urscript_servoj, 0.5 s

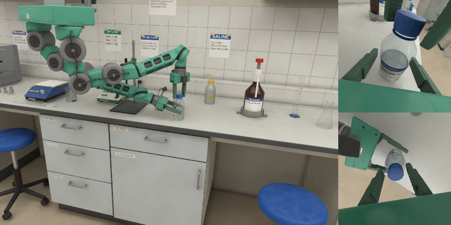R joints 23 6 85 19 56 -142 124, 499 -450 137, 0 0 -100, 100 -3 0, 56. L joints -57 43 17 19 126 15 49, 506 -459 61, 66 -69 -32, -72 -69 0, 84. Torso joints 276. Base. Camera -498 -1484 563, 63 70 -34, 75 -66 3
servoj([0.4046, 0.0985, 1.4848, 0.3335, 0.9698, -2.4807, 2.1618]) # right
rq_move(117) # right
servoj([-0.9891, 0.7528, 0.3020, 0.3344, 2.1993, 0.2598, 0.8573]) # left
rq_move(50) # left
set_torso([0.276])
set_base([0.000, 0.000, 0.0000])

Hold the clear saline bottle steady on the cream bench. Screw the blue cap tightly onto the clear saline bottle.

servoj([0.4053, -0.0568, 1.5380, 0.6460, 1.0081, -2.5270, 2.1985]) # right
servoj([-1.0080, 0.2335, 0.9502, 0.3167, 2.4028, 0.3687, 0.5925]) # left
rq_move(1) # left
